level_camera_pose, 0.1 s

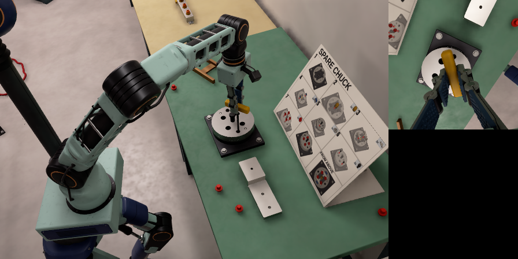R 34 830 825, 1 100 1, -56 1 -83, 17. Base. Camera 1015, -9 75 66, 99 12 0
R508708456501600501444501417017 B500500500

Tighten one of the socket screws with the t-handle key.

R508708456500600501486501401000
